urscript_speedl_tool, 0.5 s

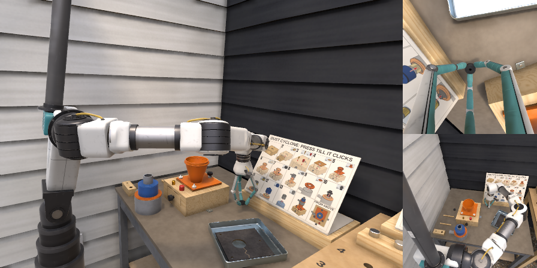R 208 534 1019, 7 100 5, -91 4 41, 21, tips 0 -16 199, 15 9 199, -16 9 199. Base. Camera 579, 1 22 98, 100 -4 0

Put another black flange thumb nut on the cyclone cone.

speedl(in_tool([0.107, 0.153, -0.130, -0.07, -0.03, -0.83]), a=5)
rq_move(245)
set_thumb([0.000, 0.000, 0.000])
set_index([0.000, 0.000, 0.000])
set_middle([0.000, 0.000, 0.000])
set_base([0.000, 0.000, 0.000])
